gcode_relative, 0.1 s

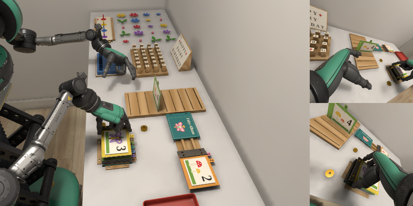R 454 -103 52, 0 0 -100, 100 5 0, 58, tips 15 -2 125, 15 99 126, 6 45 63, -10 43 56, -22 42 51. L 474 178 87, -3 -87 -48, -99 -4 12, 96, tips 15 12 123, 24 -106 124, 6 -106 125, -10 -41 66, -22 -40 59. Base. Camera 502 -804 719, 10 78 -62, 99 -11 2

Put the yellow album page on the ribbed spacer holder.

T1 G91 G1 X0.0 Y0.0 Z1.2 A0.0 B0.0 C0.0 S43.1
